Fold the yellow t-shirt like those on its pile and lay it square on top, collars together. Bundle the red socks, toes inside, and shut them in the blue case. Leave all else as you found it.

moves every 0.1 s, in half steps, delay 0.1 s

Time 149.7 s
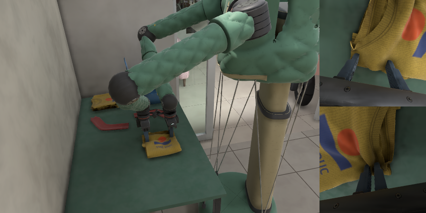C530 R500727554500600499481501598008e474608659 L465729552502600491519491402058e465599457

hold
hold
L502506500498500502496
hold
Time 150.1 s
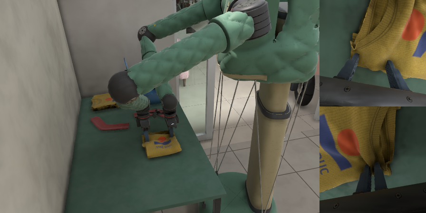C530 R500728554500600499481500598008e474608659 L465729552502599490519489402058e465599457

L504506499496500499490
L505506495
L503504492496500499497
L503504492494500499500
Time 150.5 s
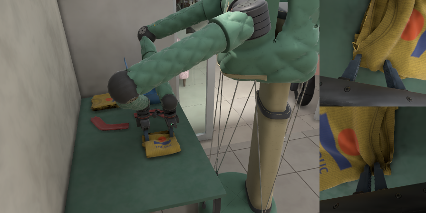C530 R500728554500600499481501598008e474608659 L465729552502599489519488403046e465598458

L505506493494500499495
L505506493
L505506493496500499495
L503506492494500499500
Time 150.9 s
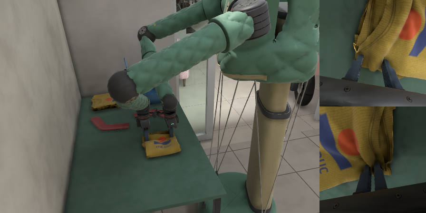C530 R500727554500600499481501598008e474608659 L465729551503599486519486403037e465598458

L503504492494500499495
L505506493
L505506493496500499500
hold
